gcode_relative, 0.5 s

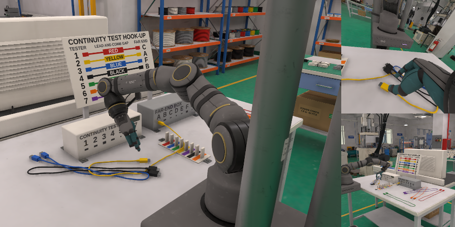R 452 -51 62, -28 -33 -90, -76 65 0, 15, tips 13 20 105, 13 58 106, 6 37 62. Base. Camera -210 520 525, 63 -69 -37, -73 -68 3

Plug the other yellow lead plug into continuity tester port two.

G91 G1 X-9.4 Y-10.5 Z-42.2 A0.0 B0.0 C0.0 S14.7
